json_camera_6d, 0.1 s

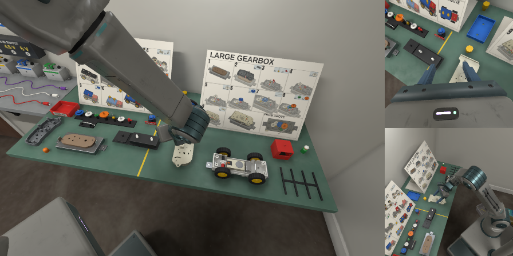R -75 13 587, -32 10 94, 90 -28 33, 68. Camera 550, 5 -66 -75
{"arm": {"position": [-0.075, 0.013, 0.587], "rotation": [-0.296, -0.955, -0.004, 0.901, -0.281, 0.332], "gripper": 0.068}}

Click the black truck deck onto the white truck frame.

{"arm": {"position": [-0.109, 0.009, 0.594], "rotation": [-0.462, -0.879, -0.117, 0.753, -0.458, 0.473], "gripper": 0.068}}
